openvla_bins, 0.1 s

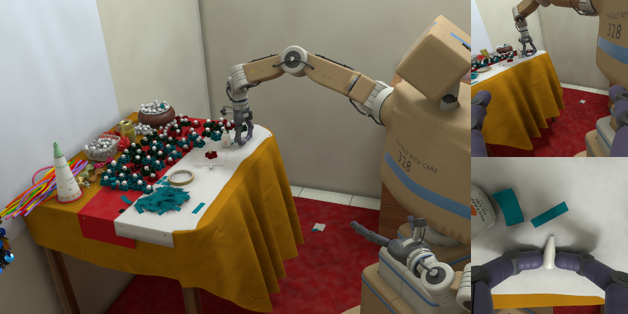R 40 -53 1883, 13 88 46, 48 -46 75, 9, tips 0 -14 130, 0 12 130. L 354 157 1184, -22 -40 89, 97 -6 22, 126, tips 0 75 146, 0 -74 147. Camera 869, -8 -87 -49

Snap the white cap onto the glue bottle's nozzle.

128 128 128 128 128 128 11 128 128 127 128 127 127 128 128 128 128 128 128 255 128 128 128 128 128 128
